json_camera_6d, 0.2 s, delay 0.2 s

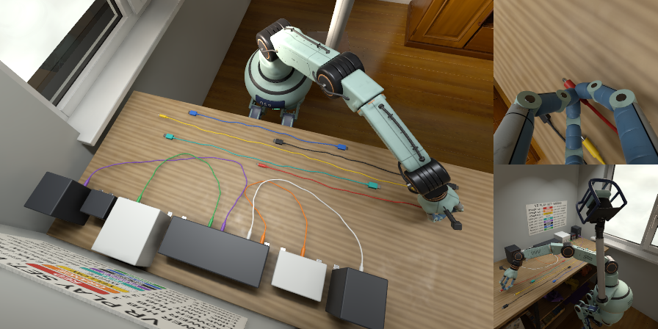R 611 147 795, 64 47 61, -71 5 71, 0, tips 0 -4 142, 9 2 144, -10 2 144. Base. Camera 1649, -6 -41 -91
{"arm": {"position": [0.611, 0.147, 0.795], "rotation": [-0.299, 0.883, -0.362, -0.707, 0.050, 0.705], "gripper": 0.000, "thumb": [0.000, -0.004, 0.142], "index": [0.009, 0.002, 0.144], "middle": [-0.010, 0.002, 0.144]}, "base": [0.000, 0.000, 0.000]}

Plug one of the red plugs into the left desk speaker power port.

{"arm": {"position": [0.619, 0.150, 0.795], "rotation": [-0.302, 0.880, -0.365, -0.702, 0.053, 0.710], "gripper": 0.027, "thumb": [0.000, 0.014, 0.129], "index": [-0.023, -0.013, 0.116], "middle": [0.021, -0.012, 0.117]}, "base": [0.000, 0.000, 0.000]}
